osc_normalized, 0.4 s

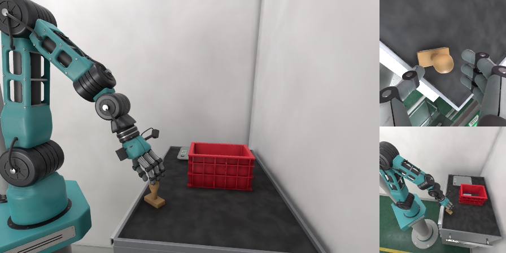R 275 -248 84, 30 -32 -90, 12 -92 37, 47, tips 0 -31 122, 19 30 123, 0 30 123, -19 30 123. Camera 25 -716 350, 63 75 -21, 77 -64 2

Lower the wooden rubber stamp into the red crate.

[0.036, -0.038, -0.104, 0.000, 0.000, 0.000, 0.06, 0.000, 0.000, 0.000, 0.000, 0.000, 0.000, 0.000, 0.000, 0.000, 0.000, 0.000, 0.000]
